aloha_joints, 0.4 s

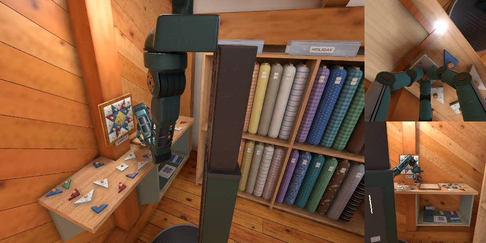R joints 54 9 116 -23 -90 -148, 277 -335 77, 3 -2 -100, 3 100 -1, 8, tips 0 -13 151, 11 6 151, -10 6 151. Torso joints 682. Base. Camera -25 555 635, 8 -90 -42, -100 -10 1
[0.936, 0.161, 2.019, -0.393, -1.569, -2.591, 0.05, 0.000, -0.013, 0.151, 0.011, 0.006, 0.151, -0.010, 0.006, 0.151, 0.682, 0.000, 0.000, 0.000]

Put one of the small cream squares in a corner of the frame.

[1.159, 0.348, 1.743, -0.286, -1.434, -2.742, 0.00, 0.000, -0.002, 0.145, -0.004, -0.002, 0.141, 0.004, -0.003, 0.141, 0.682, 0.000, 0.000, -0.001]
